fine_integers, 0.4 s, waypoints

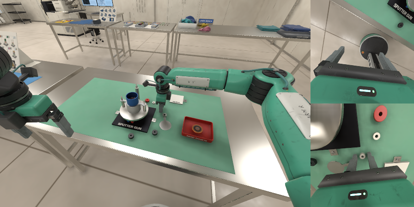R 630 -52 15, -1 1 -100, 98 -20 -1, 32. L 347 299 207, 0 0 -100, 0 -100 0, 110. Camera 138 -1 503, 74 -2 -68, -3 -100 0
63008,-5235,1454,-24279,-19758,59,3240,34671,29942,20686,31411,15,-29,11000

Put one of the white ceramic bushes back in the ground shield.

63011,-5246,1410,-24276,-19754,57,40,34666,29902,20698,31421,16,-13,11000
